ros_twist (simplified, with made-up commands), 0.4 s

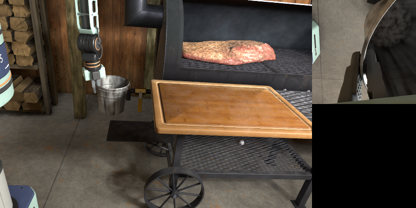R 401 278 683, 9 5 -99, 91 39 11, 7. Camera 564 -718 1174, 9 88 -47, 99 -6 8

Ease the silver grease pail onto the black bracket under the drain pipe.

twist: {linear: {x: -0.054, y: 0.108, z: -0.191}, angular: {x: 0.01, y: 0.00, z: 0.24}}
gripper: {position: 0.000}
